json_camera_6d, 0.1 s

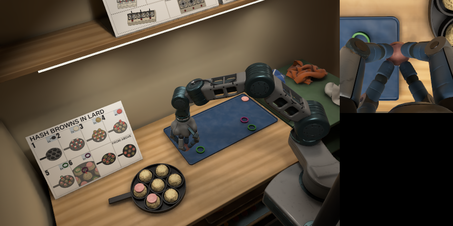R 69 138 1220, 10 75 66, -95 -13 28, 21, tips 0 -20 158, 23 0 158, 0 20 158, -18 0 157. Base. Camera 1024, -9 -75 -66
{"arm": {"position": [0.069, 0.138, 1.220], "rotation": [-0.292, 0.654, -0.698, -0.952, -0.126, 0.280], "gripper": 0.021, "thumb": [0.000, -0.020, 0.158], "index": [0.023, 0.000, 0.158], "middle": [0.000, 0.020, 0.158], "ring": [-0.018, 0.000, 0.157]}, "base": [0.000, 0.000, 0.000]}

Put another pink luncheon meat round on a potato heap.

{"arm": {"position": [0.049, 0.170, 1.186], "rotation": [-0.291, 0.652, -0.700, -0.952, -0.125, 0.279], "gripper": 0.006, "thumb": [0.000, -0.014, 0.155], "index": [0.014, 0.000, 0.154], "middle": [0.000, 0.011, 0.154], "ring": [-0.011, 0.000, 0.154]}, "base": [0.000, 0.000, 0.000]}
